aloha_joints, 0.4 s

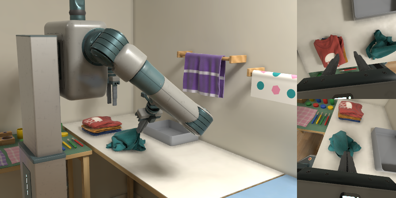R joints 48 19 -81 111 54 -58 -6, 434 149 119, 0 64 -77, 100 0 0, 2. L joints 96 80 -115 117 82 -72 37, 451 490 202, 0 -1 -100, 0 -100 1, 60. Torso joints 817. Base. Camera -459 -1278 631, 54 82 -20, 83 -55 1
[1.671, 1.403, -2.004, 2.033, 1.433, -1.255, 0.644, 0.47, 0.830, 0.340, -1.410, 1.935, 0.942, -1.006, -0.099, 0.01, 0.817, 0.000, 0.000, 0.000]

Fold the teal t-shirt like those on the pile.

[1.678, 1.418, -1.993, 2.027, 1.471, -1.252, 0.629, 0.47, 0.847, 0.355, -1.395, 1.975, 0.954, -1.025, -0.080, 0.01, 0.817, 0.000, 0.000, 0.000]
